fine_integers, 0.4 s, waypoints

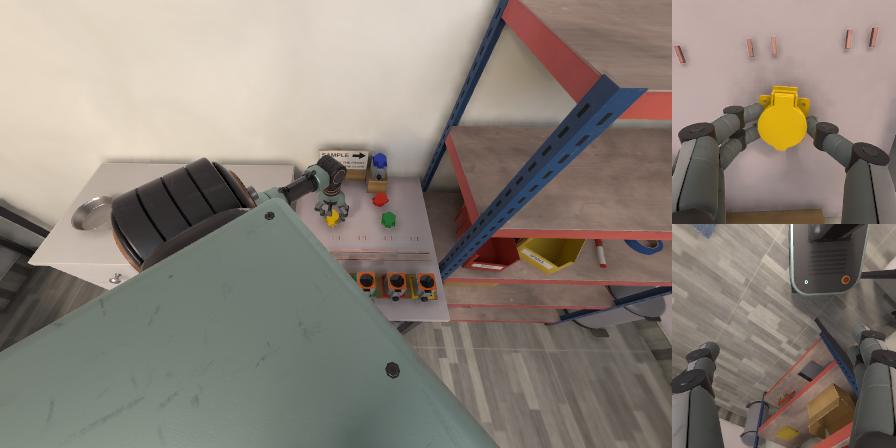R 182 -255 99, 1 0 -100, 0 100 0, 126, tips 0 -75 146, 12 74 147, -12 74 147. L 409 469 39, 0 0 -100, -68 74 0, 38, tips 0 28 145, 12 -27 146, -12 -28 147. Base. Head 51 57. Camera 95 55 795, 34 42 -84, 78 -63 0
18165,-25478,9919,-2,31365,-43,12610,0,-7488,14559,1152,7363,14674,-1151,7363,14674,40913,46932,3857,-11408,29261,-56,3793,0,2758,14516,1151,-2708,14650,-1151,-2782,14682,0,0,0,8942,10002

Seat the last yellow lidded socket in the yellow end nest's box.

18168,-25470,9924,-2,31369,-50,12610,0,-7487,14560,1151,7360,14675,-1152,7360,14675,40781,45907,5865,-11412,29269,-53,2210,0,1658,14216,1151,-1808,14450,-1151,-1781,14482,5,8,-1,8924,10002
